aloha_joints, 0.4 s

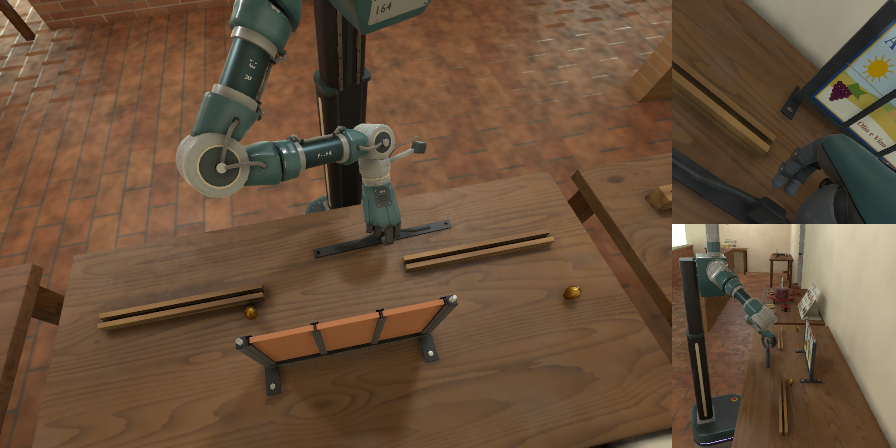R joints 47 49 -107 127 -1 -86 113, 337 -124 58, 0 0 -100, 97 -26 0, 31, tips 15 24 125, 23 69 126, 6 70 125, -10 40 66, -21 39 60. Torso joints 791. Base. Camera 639 -394 775, -45 21 -87, 48 88 -3
[0.814, 0.856, -1.869, 2.218, -0.015, -1.508, 1.978, 0.32, 0.015, 0.024, 0.125, 0.023, 0.069, 0.126, 0.006, 0.070, 0.125, -0.010, 0.040, 0.066, -0.021, 0.039, 0.060, 0.791, 0.000, 0.000, 0.000]

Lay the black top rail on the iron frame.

[0.803, 0.834, -1.897, 2.160, -0.040, -1.473, 2.010, 0.27, 0.015, 0.026, 0.125, 0.023, 0.067, 0.126, 0.006, 0.068, 0.125, -0.010, 0.040, 0.066, -0.021, 0.039, 0.060, 0.791, 0.000, 0.000, 0.000]
